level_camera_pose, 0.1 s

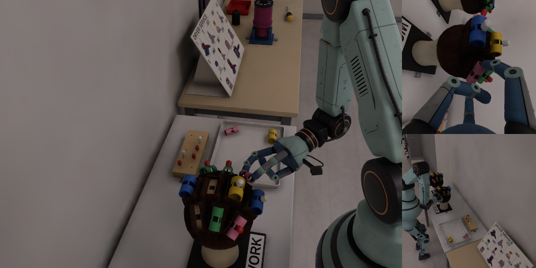R 100 672 599, -82 27 -51, -49 -78 39, 52, tips 0 29 102, 31 18 147, -32 19 147. Base. Camera 867, -4 65 75, 100 5 0
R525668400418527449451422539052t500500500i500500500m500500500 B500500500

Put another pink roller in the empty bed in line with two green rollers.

R524669400418527449451422539036i495499499m505499499
